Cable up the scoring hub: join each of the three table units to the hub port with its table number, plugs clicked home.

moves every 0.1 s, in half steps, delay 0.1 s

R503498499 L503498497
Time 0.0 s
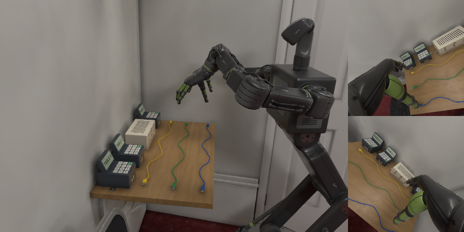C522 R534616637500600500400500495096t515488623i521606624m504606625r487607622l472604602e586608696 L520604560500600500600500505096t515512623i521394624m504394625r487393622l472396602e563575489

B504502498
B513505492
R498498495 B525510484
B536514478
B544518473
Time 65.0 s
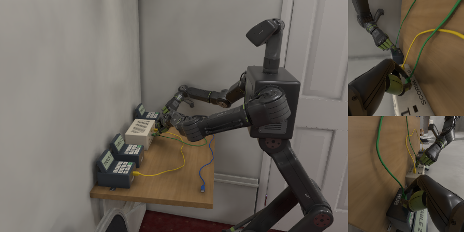C522 R484680697429571503495500400002t516535624i515561625m507544570r491540561l479540556e577641677 L476679637432571517476500403002t516465624i515439625m506456569r490459561l479460555e522627535

Lm500500497r500499497l500500498
Rm500500497r500501497l500501498
Li503515495m500500497r500499498l500499498
Rt501518493i503482493m500500497r499501498l500501498 Lt501481493i503519493r500499498l500499499
R501496498503500499500t503531485i506470485m500501498r499501499l500501499 L500496496500502500500t503468485i506531485m500499499r500499499
R501496498504500500500t506542475i509460475 L498496495500504500500t506457475i509541474
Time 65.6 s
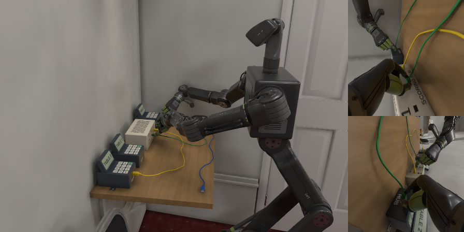C522 R484679697429571503495500400002t516535624i516561625m507544565r490541557l479541552e577640677 L476679637432571517476500403002t515465624i515440625m507456564r490458557l478459552e522627534

R499496502507500499500t506542475i509459475m500501499r500502499l500501499 L494496493500506500500m500499499l500499500
R497496503507498499500 L493496492500508500500i509541474
R494496504506498501500t505540476i509458474m500500499 L488498492500508500500t505458475r500499499e498494504
R489496506504498500500t505539477 L485498493500508500500i509542473l500500499e501500503
R486496507 L482500492499506502500e501498503
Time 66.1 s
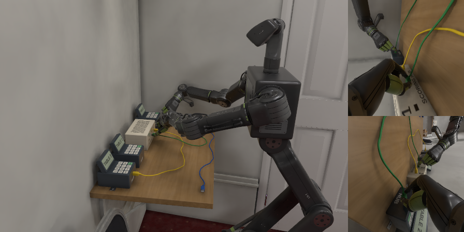C522 R484680698430571506497505400000t517539623i516563625m507545563r490543556l478542551e575639677 L475679636434572522470501405000t517462623i516438625m507455563r490457556l478458551e521625534

R481496507504500502500t504537478i510455472 L477500494499506502500t503461476i509544472e502496505
R477496507504502502500t503535479 L472500494499506502500t503462478e503498508
R474496508502506501500t502533480i510453471 L470500493502504501500t502464479i510547471
R475498506t500530482i511451470 L469500495t500467480i510548470
R477498507 L469500495t497469481i510550469
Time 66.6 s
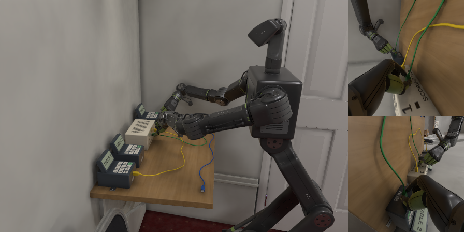C522 R481679699431572507497506400000t520543621i515567625m507545563r490543556l478542551e571637677 L473678636435572526464501407000t522456621i515434626m507455563r490457556l478458551e521625535

R476498504501502503500t499529483 L472500498t500467479i510548473
R476498500501498503500t502533479i510452474 L472502503
R485498495498498504500 L483502503499492502500
R497498492497502503500t500531482i509454476 L498502504499486502500t497471482i510547475
R503498488494504504500t498524487i507460482 L506504505502484501500t496477487i508541481m500500499
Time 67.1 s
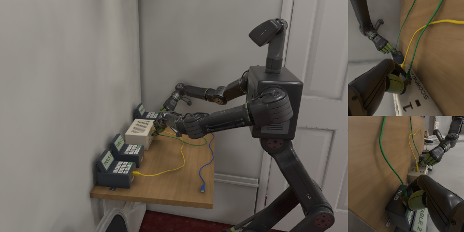C522 R481679699430572505499506400000t521544621i515567625m507545563r490543556l478542551e570637677 L472678636434572523466499406000t524454620i515433626m507455563r490457556l478458551e521624535

R508498486494506504500t498519491i506466487 L511502505504484502500t495483492i506534487
R508498488495504502500t497516493i504472490 L507500503t495489496i504525492
Rt497512495i503481494r500500499 L504498502502494501500t496492497i503518495
Rt497509497i500487496 Lt496494498i502512497
Rt498507498i497491497 Lt495496499i501510498
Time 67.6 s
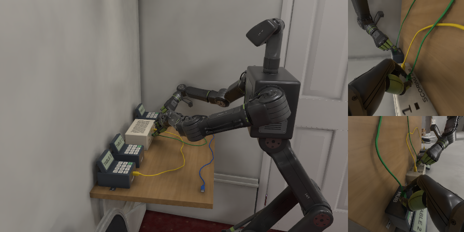C522 R482679698429571505496502400001t519538623i518563626m507545563r490543556l478542551e574639677 L473679637432571518475500403000t522461623i515436626m507455562r490457556l478458551e522627535

Rt499505499i500493498 L501498498500500500500t496497499i501508498m500500501l501500501
Rt499503499i500496499m500500501r500500501l501499501 Lt497498500i501506499m500500502r500500501
Rt499502499m500499503r500499503l501499502 L501498498t500498500i500502500m500500501l500500501
Rt498501499i500497499m500499504r500499504l501499503 L499498497t501499500i500499500m500500499r500500499l499500499
Rt498501500m499499504r500499504l500499503 L505498498500498500500t502501499i500497499r500500499
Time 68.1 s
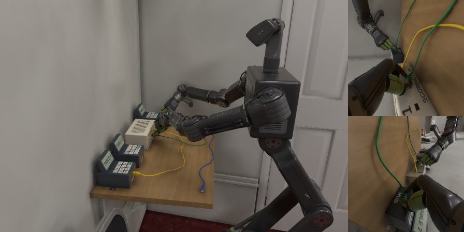C522 R482680697430571505496502400003t518535624i515563626m507544565r490542558l479541552e575640677 L473679637432571518475500403003t520463624i515436626m507455563r490457557l478458551e522627535

Rm499500504r500499503l500499503 L512498499500494500500t501504499i500495499l500500499
Rt500505499i500496499 L518498499500494500500t498509500i500495499m500502503r500502503l501500501
Rm500500501 L518496499502494501500t493500501i500505500m500501512r500503510l502503509
Rt500504499 Lt494499501i500505500
Rt499502499i500497499 L503498497500498500500i500505500
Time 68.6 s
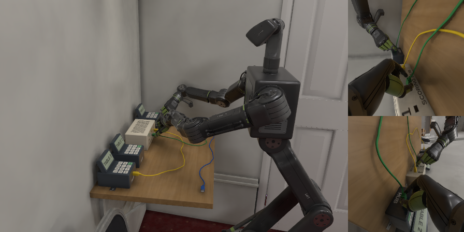C522 R482680697430571504496502400003t517535624i515563625m506544569r490541561l479540556e575640677 L476679637431571515479501402007t517468624i515434626m507457570r491460562l479461556e523630535

Rm500500501 Lt499496500i501506500
Rt499501500i500497500r500500501
Rt500504499i500496499 L502496496t499500500i500502500
Rt502508498i501494499m500500499r500500499 Lt501495498i501506498
Rt501505499i501495499l500500499 Lt501488496i502512496m500500497r500500497l500499498
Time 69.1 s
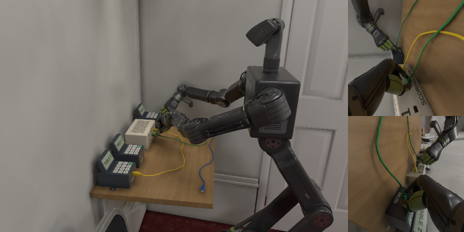C522 R482680697430571504496502400003t517535624i515563626m506543569r490541562l479540556e575640677 L476679637431571515479500402004t515466625i515438626m507456574r490460566l479461559e523630535

Rt500503499i500496499 Lt502484494i503515494l501500497
Rt499502499i500497499 Lm500500497r500500497l501500497
Rt499501499m500500501r500500501l501500501 Lt501484495i502515495m500500497r500500497l501500497
Rt499501500 Lm500500497r500500497
Ri500498500m500500502r500500502 L503498497m500500497r500500497l500500498
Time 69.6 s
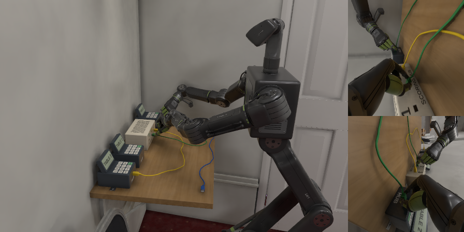C522 R482680697430571504496502400003t517535624i515563626m506543569r490541561l478540555e575640677 L476679637431571515480500402002t516465624i516439625m507456570r491460562l480461556e523630535

Rt499503500l500500501 Lm500500497r500500497l500500498
Rt499502499
Rm500500501 L501498498t502485495m500500497r499499498l500499498
Rl500500501
Rt499501500m500500501r500499501 L502496496t503475489i504525489m500499498r499498499
Rm500500501 L498496495499502502500t506462479i508537479l500499500
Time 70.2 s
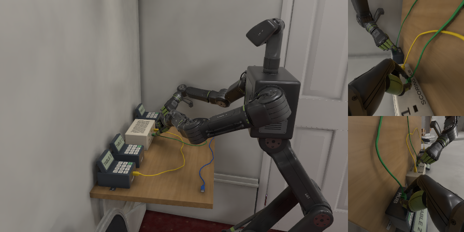C522 R482679697430571504496502400004t516534624i515563626m506543571r490541563l479540557e575640677 L476679637431571515479500402002t515465624i516439625m507456564r490459557l479460552e523630535

L496496494500506500500t506457475i508541474
Rt500501500m500500501 L497496492500508500500i507542473r500498499l500499499
Rr500500501 L491496491500508500500m500500499
Rl500500501 L486498492500508500500
L484498491499506502500t506460476
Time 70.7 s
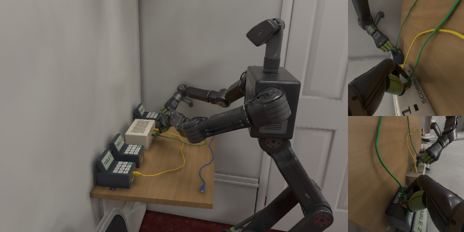C522 R482679697429571504496502400004t516534624i515563626m507543572r491540564l479540558e574640677 L476679636433571519473500404000t517462623i516438625m507455563r490457556l478459551e522627534

L482498492499506502500
L477498492502504501500t504463478i510546472
L477498492502502501500
L479500493t500466480i510548470
L481500493
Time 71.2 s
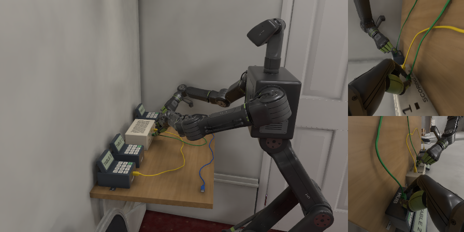C522 R482679697429571505496502400004t516534625i515563626m507543572r490540565l478540558e574639677 L474678636434571523468501405000t520457622i515434626m507455563r490457556l478459551e521625534

Lt499469481i511550469
L483500494499498502500
Lt498470482
hold
L484502492501498503500
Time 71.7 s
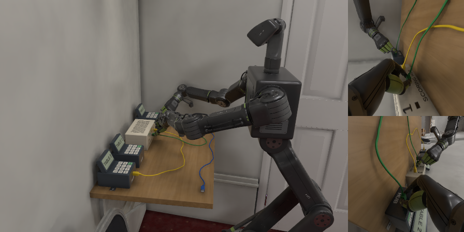C522 R482679697429571504496502400004t516534625i515563626m507543572r490540565l478540558e574639677 L474678636434572523468500405000t520456621i515434626m507455563r490457556l478459551e520624534

L482502492501500503500
L480504491499502502500t497471483i511551468
L478504490499504502500e503502503
L478504490t501467479i510549472
hold
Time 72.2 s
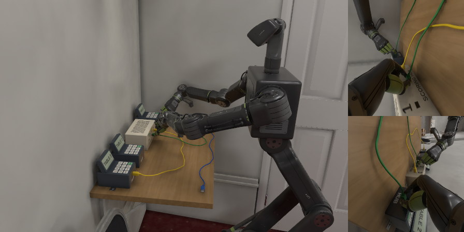C522 R483679697429571505496502400004t516534625i515563626m507543572r490540565l478540558e574639677 L474678636435571525464500407000t520455621i515433625m507455563r490457556l478459551e520624533

L480502491
Lt500470481
hold
Lt500472482i511552471
L483504494501500503500
L482504492
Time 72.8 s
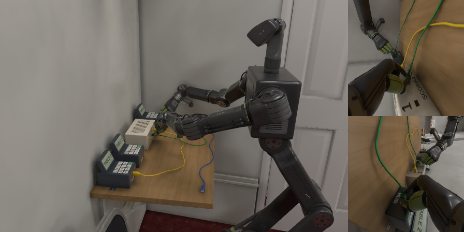C522 R482679697429571504496502400004t516534625i515563626m507543572r490540565l478540558e574639677 L473678635435571526464500407000t522452620i514430626m507455563r490457556l478459551e520625533

L480506491500500500500i511551473
hold
L481504493499498502500
hold
hold
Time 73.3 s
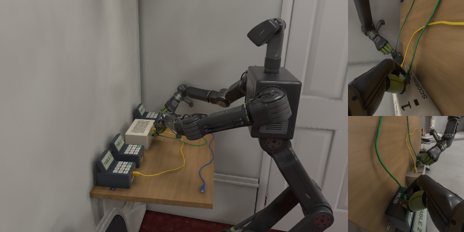C522 R483679697429571505496502400004t516534625i515563626m507543572r490540565l478540558e574639677 L473679635435571528461501408000t522451619i514429626m507455563r490457556l478459551e520624533

L483506494
hold
L480508495500494500500
hold
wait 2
L478504501499494502500
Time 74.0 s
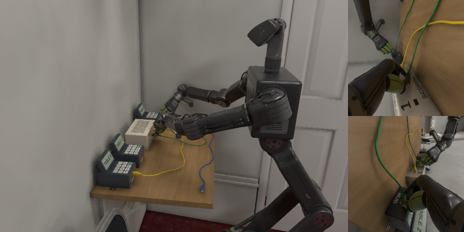C522 R483679697429571505496502400004t516534625i515562626m507543572r490540565l478540558e574639677 L472679635436571527462501408000t523450618i514429626m507455563r490457556l478459551e520625533

L478502505499490502500
L492500507499484502500e510510516
R498500499 L507496508501480503500t496477486i510550475e513522506
L513496510502478501500t496481490i509545481
L514494508502482501500t496483491i507541484
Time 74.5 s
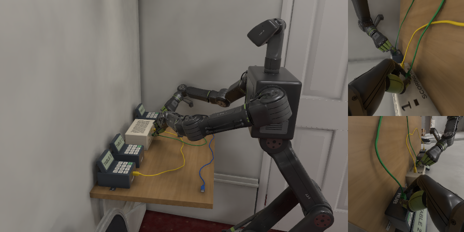C522 R482679697430571504496502400004t516534625i515562626m507543572r490540565l478540558e574639677 L473679635433571520471500404000t523453620i514431626m507455563r490457556l478459551e522628534

L511494505502490501500t497485493i506534488
L507496503t496488495i504525492r500500499
L506496501502498501500t496492497i502518495
Lt496495498i502514496
Lt497497499i502511497
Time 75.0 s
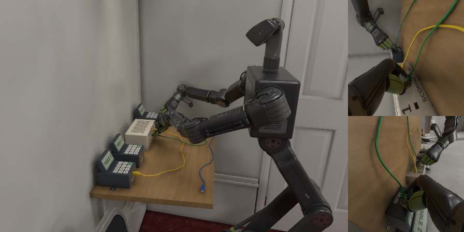C522 R482680697430571504496502400004t516534625i515562626m507543572r490540565l478540558e574640677 L474679636431571515478500402000t521460623i515435626m507455563r490457556l478459551e523629535

Lt497498500i501509498r500500501
Lt496499500i501508498m500500502r500501502l500500502
Lt498498499i500503499m500500501r500500501l500500501
Lt501498499i500499500m500500499r500500499l500500499
Lt502500499i500497500m500500499l500500499
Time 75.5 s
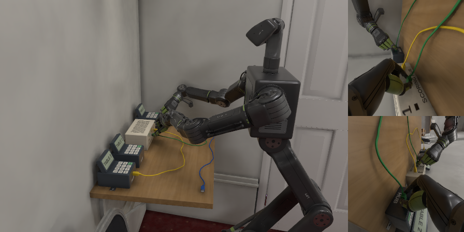C522 R482680697430571504496502400004t516534625i515563626m507543572r490540565l478540558e575640677 L474678637431571516478500402003t519463624i515436626m507455564r490457557l478459552e523629535

Lt501503500i499495500
Li500496500
Lt500503500
Lt497505501i500501500m500501505r500501502l500500501
Lt496505501m500502507r500502506l501502505
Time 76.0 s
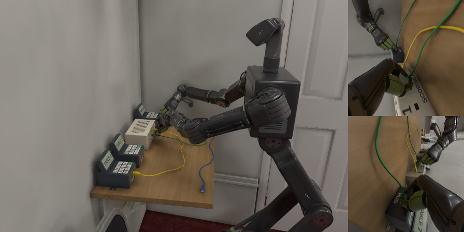C522 R482680697430571504496502400004t516534625i515563626m507543572r490540565l478540558e575640677 L474678637431571516478500403008t520466623i515431626m507455563r490457556l478459551e523629535

L508498497t496505501i500502499m499501509r500501505l501501504
L518500495500502500500t497503500i500502499m499500505l501502504
L526500496500504500500m499499504r500500502l501501504
L528502495500506500500t499501500i500501500r500500502l500501504
L521502497r500500502l500500503
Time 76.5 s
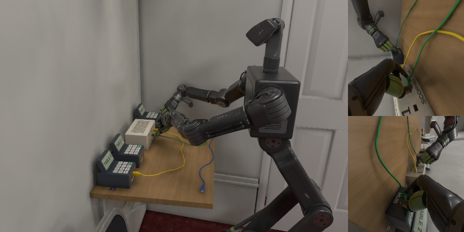C522 R482680697430571504496502400004t516534625i515562626m507543572r490540565l478540558e575640677 L478679637432571517476500403012t515472624i515433625m506457573r490459562l479461557e523631533

L511500496m500500501r500500502
Lr500500502
Lm500500501
Lt500495500i501505500r500501502
Lr500501501
Li500506500
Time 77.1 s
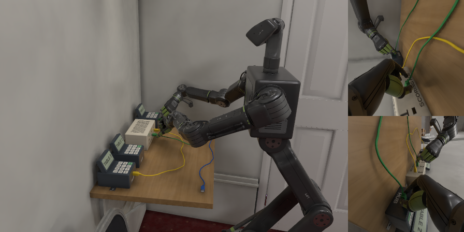C522 R482680697430571504496502400004t516534625i515562626m507543572r490540565l478540558e575639677 L480679636432571518475500403009t515470624i516435626m506457574r490460566l478461560e524632532

Lt500496500i500505500
Lt499496500i500505500
Lt500496500i501506500
Lt500496500i501506500
Lt500496500i501506500
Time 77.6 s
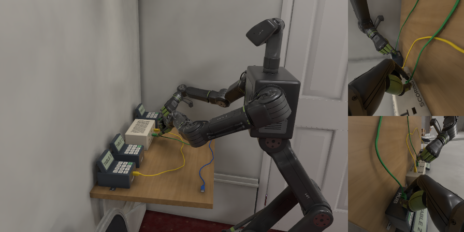C522 R482680697430571504496502400004t516534625i515562626m507543572r490540565l478540558e575640677 L480679636432571518475500403000t515465624i516442626m506457574r490460566l478461560e524632532

Lt500496500i500501499
Lt500498500i500505499
Lt501491497i502512496m500500499r500500499l500500499
Lt501484495i503518494m500500497r500500497l501500497
Lt502481493i504521492
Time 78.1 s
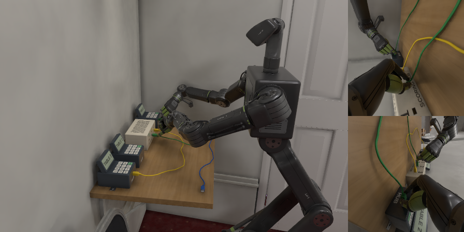C522 R482680697430571504496502400004t516534625i515563626m507543572r490540565l478540558e574639677 L480679636432571518475500403000t516462625i516446626m506457574r490460565l478461559e524632532

Lm500500497r500500497l501499497
Lt501482493m500500497r500500497l501499497
Lm500500497r500500497
L499498497m500500497r500500497l500500498
Lm500500497r500500497l500500498
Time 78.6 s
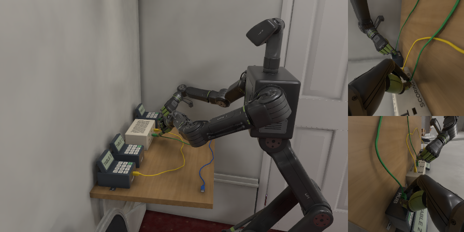C522 R482679697430571504496502400004t516534625i515563626m507543572r490540565l478540558e574639677 L480679636432571518475500403000t516463625i516447626m506456568r490460560l479460554e524632532

Lm500500497l500500498
Lm500500497r500499498l500499498
Lm500500497
L497498497t502474489i505526488m500499498r499499499
L495498497t503470487i506530485r499499499l500499499
L490500498t503470486i506531484
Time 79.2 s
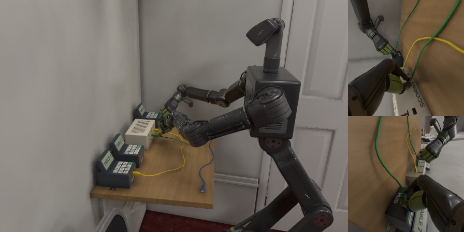C522 R482680697430571504496502400004t516534625i515563626m507543572r490540565l478540558e574639677 L480679636432571518474500403000t516462625i516447626m506456563r490459557l479459552e524631533

L484500497r500498499
L479502497
L476502495t502473488i505528486
L469502495t501478492i504523490l500500501
L468506494t499484494i503517493m500500501r500500501
